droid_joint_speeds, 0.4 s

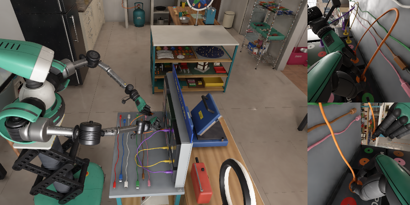R joints 92 7 -124 57 3 0 38, 684 69 848, 78 4 -63, -6 100 -2, 2, tips 19 35 124, 15 59 127, 7 45 63, -10 43 56, -22 42 51. L joints 94 56 -118 90 -10 8 31, 618 206 866, 77 1 -64, -1 100 -1, 2, tips 15 -34 124, 16 -58 126, 7 -45 63, -10 -43 56, -22 -42 51. Torso joints 263. Base. Camera 568 -888 1840, 5 78 -62, 100 -5 2

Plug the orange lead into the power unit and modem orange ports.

[0.01, 0.01, 0.00, 0.04, 0.00, -0.02, 0.00, 1.00, -0.001, -0.005, 0.002, 0.000, 0.003, 0.001, 0.000, -0.001, 0.006, 0.000, -0.003, 0.007, 0.001, -0.002, 0.006, 0.00, 0.00, 0.00, 0.00, 0.00, 0.00, 0.00, 1.00, 0.000, 0.000, 0.000, 0.000, 0.000, 0.000, 0.000, 0.000, 0.000, 0.000, 0.000, 0.000, 0.000, 0.000, 0.000, 0.000, 0.000, 0.000, 0.000]
